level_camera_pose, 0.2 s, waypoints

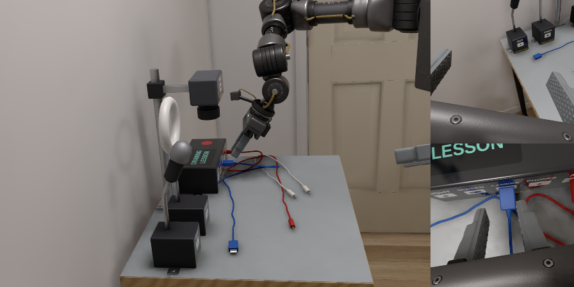R 24 495 1271, -56 83 3, 5 0 100, 33. L 275 297 682, -91 25 34, 42 42 81, 110. Camera 578, -2 35 94, 100 7 0
R506624568444583503505500600033 L569574420409525534542542581110

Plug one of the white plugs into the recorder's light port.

R511621564447584485472500596033 L569574421409525533541542581110
